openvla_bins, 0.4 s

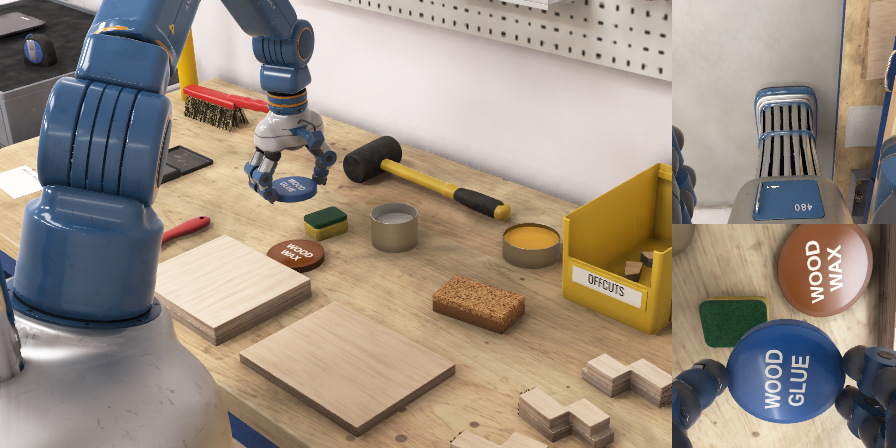R -66 -69 1562, 4 89 45, -87 25 -42, 68, tips 0 -46 116, 15 45 117, -16 45 117. L -673 -130 1238, 6 89 46, 73 -35 58, 115, tips 0 72 116, 15 -71 117, -15 -71 117. Camera 1656, -6 -89 -46

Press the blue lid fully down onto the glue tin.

200 130 111 130 159 144 119 128 128 128 128 128 128 128 128 128 128 128 128 128 128 128 255 128 128 128 128 128 128 128 128 128
